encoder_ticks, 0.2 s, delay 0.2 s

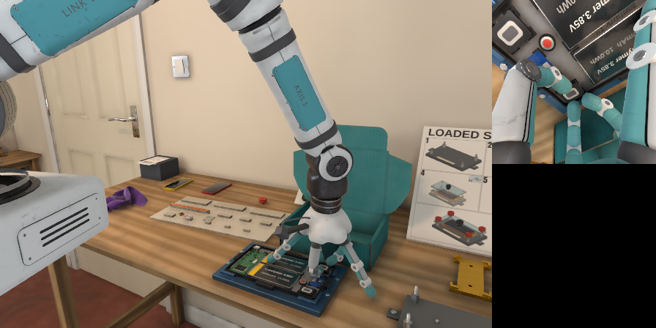R joints 46 51 99 16 27 -48, 464 -375 20, 13 4 -99, 97 -22 12, 21, tips 0 -18 133, 104 -34 137, 11 15 132, -11 15 133, -107 -35 134. Torso joints 742. Base. Camera -210 -449 442, 91 32 -27, 32 -95 -4
2573,2628,3176,2230,2358,1503,21,0,-18,133,104,-34,137,11,15,132,-11,15,133,-107,-35,134,742,0,0,2048

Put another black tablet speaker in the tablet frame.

2573,2628,3176,2231,2358,1502,22,0,-19,133,104,-34,136,11,16,132,-12,15,133,-107,-35,134,742,0,0,2048
